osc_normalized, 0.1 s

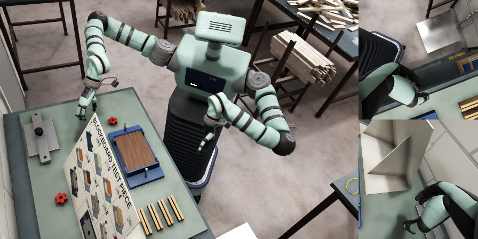R 505 -375 989, -1 1 -100, 99 -16 -1, 47, tips 12 9 104, 18 69 105, 4 69 105. L 453 89 948, 83 -23 -52, 47 -23 85, 13, tips 13 -26 104, 18 -52 105, 4 -52 105. Base. Camera 1129 102 1830, -66 -12 -74, -32 94 14

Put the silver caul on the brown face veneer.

[0.078, -0.150, -0.054, 0.000, 0.005, -0.077, -0.19, 0.000, 0.000, 0.000, 0.000, 0.000, 0.000, 0.000, 0.000, 0.000, 0.000, 0.000, 0.000, 0.000, 0.000, 0.000, 0.67, 0.000, 0.000, 0.000, 0.000, 0.000, 0.000, 0.000, 0.000, 0.000, 0.000, 0.000, 0.000]
